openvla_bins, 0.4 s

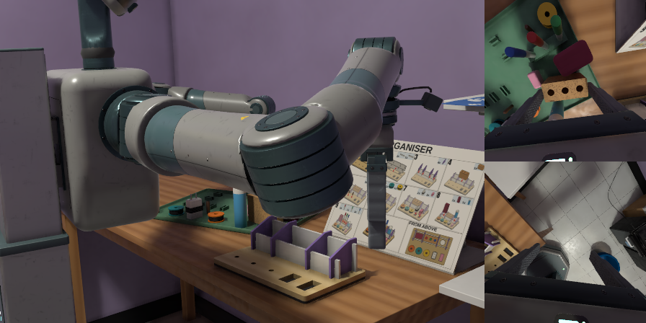R 212 103 949, 5 98 20, -19 20 -96, 128. L 66 99 1783, 5 98 20, 59 13 -79, 111. Base. Camera 1269, -4 -98 -20

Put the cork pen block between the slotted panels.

128 128 128 128 128 128 255 127 65 110 128 128 128 199 128 128 128
